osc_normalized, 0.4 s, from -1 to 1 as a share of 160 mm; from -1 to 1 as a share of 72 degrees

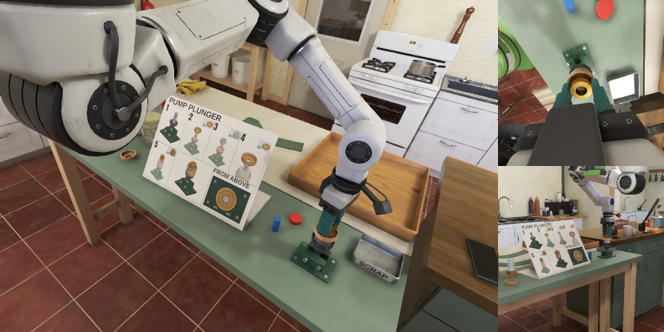R 652 -307 152, 0 0 -100, 96 -30 0, 41. Base. Camera 159 -294 609, 75 33 -58, 47 -88 11

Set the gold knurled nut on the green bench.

[-0.003, 0.001, 0.002, 0.000, 0.000, -0.224, -0.11, 0.000, 0.000, 0.000]
